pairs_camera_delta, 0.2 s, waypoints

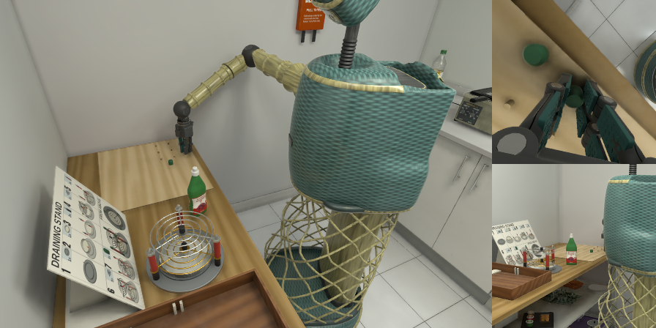R -326 -81 1606, -2 84 55, 78 35 -51, 19. Base. Camera 845, 2 -84 -55

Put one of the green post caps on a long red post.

position x=+0 y=-7 z=-6 rotation rx=+0.0 ry=-0.1 rz=+0.1 grip=-19 | base forward=+0 left=+0 turn_left=+0.0
